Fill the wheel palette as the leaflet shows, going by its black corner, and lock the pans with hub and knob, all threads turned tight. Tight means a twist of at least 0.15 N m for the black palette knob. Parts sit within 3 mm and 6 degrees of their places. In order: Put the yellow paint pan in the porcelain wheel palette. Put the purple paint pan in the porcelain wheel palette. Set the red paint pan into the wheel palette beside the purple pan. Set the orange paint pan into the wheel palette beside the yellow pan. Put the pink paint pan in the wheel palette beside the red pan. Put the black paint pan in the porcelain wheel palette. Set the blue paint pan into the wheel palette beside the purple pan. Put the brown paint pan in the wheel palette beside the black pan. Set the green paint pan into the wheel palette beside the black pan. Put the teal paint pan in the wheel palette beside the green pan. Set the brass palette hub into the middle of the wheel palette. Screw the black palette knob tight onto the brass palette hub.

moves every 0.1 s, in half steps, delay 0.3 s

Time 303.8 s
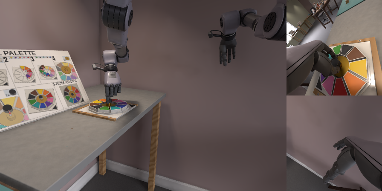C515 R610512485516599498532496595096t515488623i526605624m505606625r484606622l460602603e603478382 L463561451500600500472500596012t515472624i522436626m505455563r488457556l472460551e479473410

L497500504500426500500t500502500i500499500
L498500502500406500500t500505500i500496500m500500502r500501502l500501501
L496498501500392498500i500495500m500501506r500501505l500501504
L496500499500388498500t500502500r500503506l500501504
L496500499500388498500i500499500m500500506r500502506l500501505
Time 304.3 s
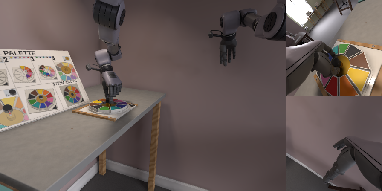C515 R610512486516599498532496595096t515488623i526605624m505606625r484606622l460602603e603478382 L464561452499600500424499565017t514475624i522433626m505455563r488457556l472460551e469472405

L498500500500386498500t501500500m500500506r500501505l500501504
L498498500502384498500l500501504
L498500498502386498500r500500502
L499500496502386498500
L498500498502396500500
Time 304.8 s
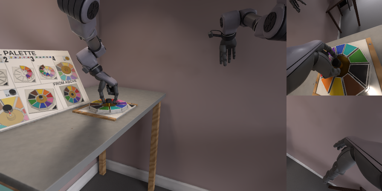C515 R610512485516599498532496595096t515488623i526605624m505606625r484606622l460602603e603478382 L463561452499600499406499467020t515478624i523429625m505456573r489460565l473462558e454469381

L498500498502408500500
L498500500502414500500
L500500498502420502500
L502500498502424502500
L502500498502424502500
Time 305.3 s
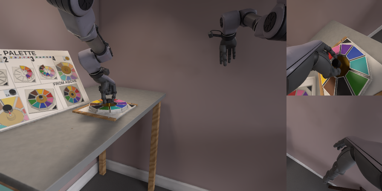C515 R610512485516599498532496595096t515488623i526605624m505606625r484606622l460602603e603478382 L462561451501600499471499404020t515478624i523430625m505456574r489460566l473462559e462470361

L500500498502424502500
L502500498502424502500
L502502498500420502500
L502502500500406502500
L500500500500394502500
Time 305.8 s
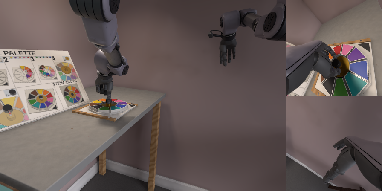C515 R610512485517599498532496595096t515488623i526605624m505606625r484606622l460602603e603478382 L463560451501600500541499409020t515478624i523430625m505456574r489460566l473462559e478474357

L502500500500390502500
L502500500498386502500
L504498501498386502500
L504498499498386502500
L502500498496386501500
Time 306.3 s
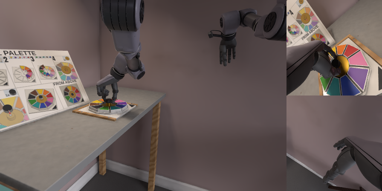C515 R610512485517599498532496595096t515488623i526605624m505606625r484606622l460602603e603478382 L463561451501600501598499482020t515478624i523430625m505456574r489460566l473462559e492479371

L502500500496388499500
L502498502496402499500
L502498500496420499500
L502498500498454500500
L500500500498482500500
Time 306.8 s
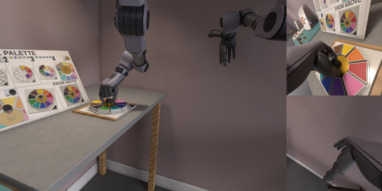C515 R610512485517599498532496595096t515488623i526605624m505606625r484606622l460602603e603478382 L463561451500600501566499575020t515478624i523430625m505456574r489460566l473462559e493478397

hold
hold
L500498502500506498500t500499500i500501500
L500500500500512498500t500496500i500505500
L500500498500520500500t500492500i499508500
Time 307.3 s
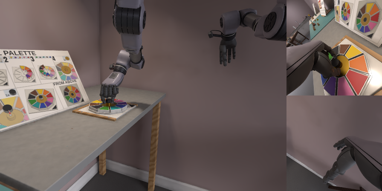C515 R610512485517599498532496595096t515488623i526605624m505606625r484606622l460602603e603478382 L464561451500600500549500587020t515478624i523430625m505456574r489460566l473462559e491477402

L500500498500532500500t500491500i500505500
L500502500500550500500t500497500i500500499
L500502500500568500500t500497499i499507498
L498502498502588500500t501487496i499518494m500500498r500500498l500500498
L498500498502604500500t502477492i498527490m500500497r500500497
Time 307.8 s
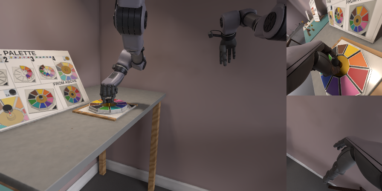C515 R610512485517599498532496595096t515488623i526605624m505606625r484606622l460602603e603478382 L463560451500600500570500571012t515471624i522433626m505456574r489460566l473462559e493478396

L498500498502612500500t502474490i498527488m500500497r500500497l500500497
L498500498502610500500t503473490i498526489m500500497r500500497
L496500497502614500500m500500497r500500497l500500498
L496500497500612500500m500500497r500500497l500500498
L494500497500614500500m500500497r500499497l500500498
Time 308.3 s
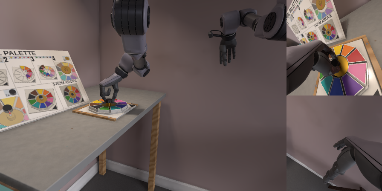C515 R610512486517599498532496595096t515488623i526605624m505606625r484606622l460602603e603478382 L463561451500600500599500485008t514470624i522438625m505456570r489460562l473462556e493479373

L494500499502608498500
L494500499502596498500m500500497r500499498l500499498
L492500501502582500500
L494500501502572500500t504473489i498524489m500500497r500499498l500499498
L491500503500572500500
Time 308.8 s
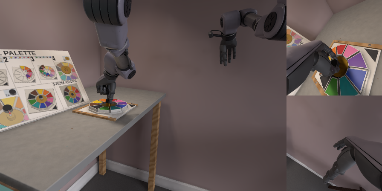C515 R610512485516599498532496595096t515488623i526605624m505606625r484606622l460602603e603478382 L463561451500600499540499408009t514471624i522439625m505456566r488459558l473462554e479474357

L491500503500570500500
L493500505500574498500t503473490m500499499r500499499l500499499
L493500505500580498500
L495498505500586500500
L497498506500580498500
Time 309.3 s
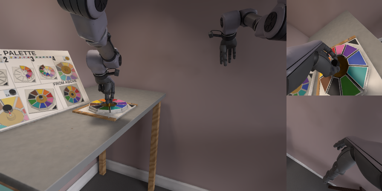C515 R610512485517599498532496595096t515488623i526605624m505606625r484606622l460602603e603478382 L463561451500600500473500404009t516471624i522439625m505456563r488458556l472461551e464471359

L497498508500554498500
L498500502500500500500
Lt498473490l500499500
L498500500
hold
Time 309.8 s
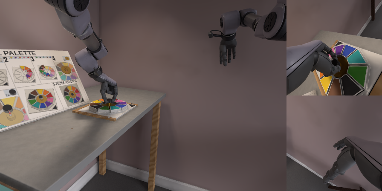C515 R610512485517599498532496595096t515488623i526605624m505606625r484606622l460602603e603478382 L464561451499600500432500427009t518471624i522438625m505455562r488457555l472460551e455468368

hold
L495500503500502500500
L495500503500512500500
L495498503500522500500
L495498503500528500500
L495500503500528500500
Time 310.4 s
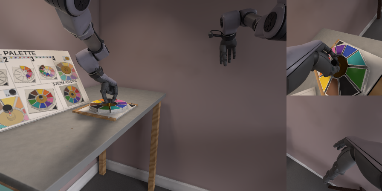C515 R610512485517599498532496595096t515488623i526605624m505606625r484606622l460602603e603478382 L464561451499600500433500426008t516470624i522438625m505455562r488457555l472459551e455468368

L495498503500518500500
hold
hold
Lt503475491i498524489
hold
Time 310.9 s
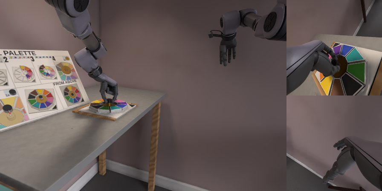C515 R610512485517599498532496595096t515488623i526605624m505606625r484606622l460602603e603478382 L464561450499600500420500440007t516469624i522439625m505455562r488457555l472459551e454468371

L497498506500500500500
L497498506
Lt502478491i498521490
Li499511495
Lt502481491
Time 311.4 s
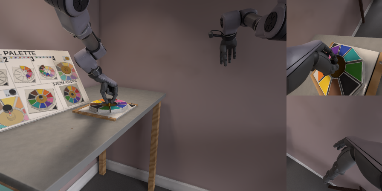C515 R610512485517599498532496595096t515488623i526605624m505606625r484606622l460602603e603478382 L464562448499600499419499441000t516461622i521452621m505455562r488457555l472459551e453468370

Lt503479491i499512493
Lt502480491
L501494518t502485493i500506496m500500502r500501502l500501501
L500494524502498498500t500501499i501490503m500501506r500501505l500501504
L500494524504494499500t499517502i502474506m500501510r500504507l501502507
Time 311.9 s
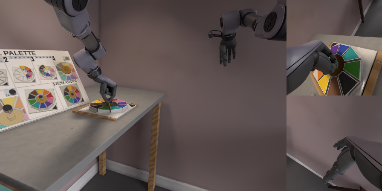C515 R610512485517599498532496595096t515488623i526605624m505606625r484606622l460602603e603478382 L463562448499600499419499441000t515460622i520456620m505455562r488457555l472459551e453468370

L500492524504488501500t497522502i503470506m500501509r500502507
L502492525502480500500i503465507r500501506l500501504
L505494529502474498500t499508501i503464507l500501502
L507496532504472499500t500501500i503463506m500500501
L498498520502472500500t501499500i502483501
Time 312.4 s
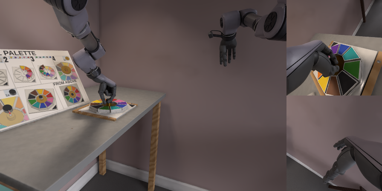C515 R610513484516599498532497595096t515488623i526605624m505606625r484606622l460602603e603478382 L462561447499600499423498436008t514477624i521450620m505457573r489460564l473462558e453468369

L499500496500482500500t501498500i499506499
L501500496500492500500i499513499
Li499512499
hold
hold
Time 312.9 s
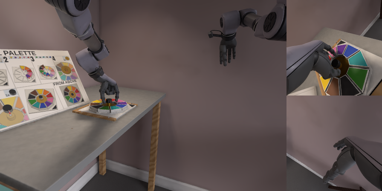C515 R610512485517599498532496595096t515488623i526605624m505606625r484606622l460602603e603478382 L463561451500600501437500422026t514479624i523420626m505457574r489460566l473463559e456469366

Lt501499500i500502500
hold
L500502498
hold
hold
L500500500500504500500t500501500
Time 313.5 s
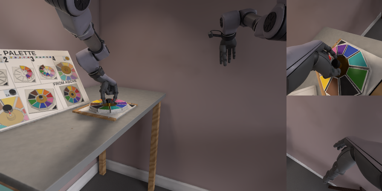C515 R610512485517599498532496595096t515488623i526605624m505606625r484606622l460602603e603478382 L463561451499600501438500422020t515478624i523430625m505457574r489460566l473463559e456469366

L500500500500510500500t500497500i500503500
L500498500500520500500t500493500i500507500
L500500500500532500500t500490500i499509500
L498500500500548500500t500494500i500504500
L498500500498564500500t500501500i500501500
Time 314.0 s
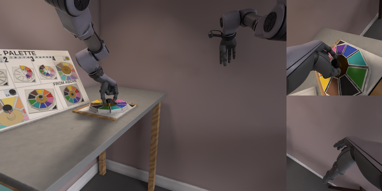C515 R610512485517599498532496595096t515488623i526605624m505606625r484606622l460602603e603478382 L464561451500600501432500427016t515475624i522433625m505457574r489460566l473463559e455468368

L498500502498584500500t500491497i499511496m500500499r500500499l500500499
L499498504500598500500t501479493i498523491m500500497r500500497l500500497
L500498502500588500500t502471489i497530486
L499498504500572500500i498527487m500500497r500500497l500500497
L499496508500564500500t502472489i498526488m500500497r500500497l500500498
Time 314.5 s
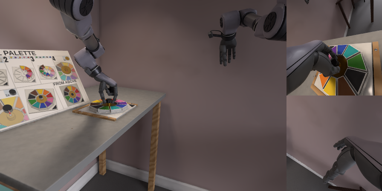C515 R610512485517599498532496595096t515488623i526605624m505606625r484606622l460602603e603478382 L463561450500600501401500484009t516471624i522438625m505457573r489460565l473463558e455469384

L501496508500560500500t502472489m500500497r500500497l500500498
L503498509500560500500m500500497r500500497l500499498
L503498509500556500500m500500497r500499497l500499498
L506496511500544500500t502474489i498523488m500500497r500499497l500499498
L514496515500530500500t503478492i499517492m500500497l500499498
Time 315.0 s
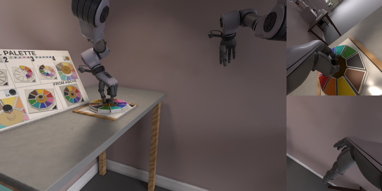C515 R610512485517599498532496595096t515488623i526605624m505606625r484606622l460602603e603478382 L462561449500600501410500544003t516468623i521442624m505456568r489460560l473462554e463471399

L517498509500522500500t501485495i499504499r500499498
L515500507500520500500t500491497i500501500m500499498l500499499
L515500509500520498500t501495499i500499501r500499499l500499499
L513500508500522498500t500498500i500497502m500499499r500499499
L511500508502536500500t499501501i500496503r500499500
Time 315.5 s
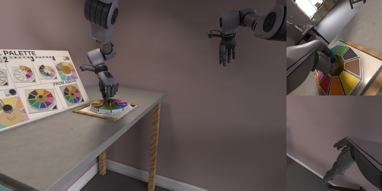C515 R610512485516599498532496595096t515488623i526605624m505606625r484606622l460602603e603478382 L461561450500600500427500568000t516459622i520455620m505456564r488458556l472461551e468471406

L511500508502552500500t499503501i501495503m500500501r500500501l500500501
L509500506500560500500m500500502r500501503l500501502
L508502503500560500500t500501501i500498501m500501504r500501503l500501503
L506502503500538500500t499501501i500498501m500501504r500501504l500501503
Lm500501504r500501503l500501503
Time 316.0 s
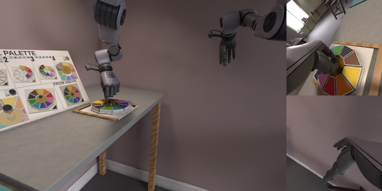C515 R610512485517599498532496595096t515488623i526605624m505606625r484606622l460602603e603478382 L462561451501600500458500591000t516461623i521449624m505455564r488458557l472460552e476472410

Lm500500503r500501503
Lt500503500i501494500m500500503l500501502
Lr500500502
L502498500t500502500i500495501m500500504r500500504l500501504
L500492498t500503501i500494502m500500504l500500503
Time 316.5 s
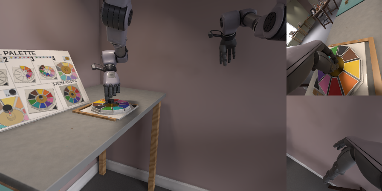C515 R610512485517599498532496595096t515488623i526605624m505606625r484606622l460602603e603478382 L462561451501600500474500597000t515463624i521447624m505456570r489460562l473462556e479472411

L500488500500498500500t500502500
L498490500
Li500500499
hold
Li500501500
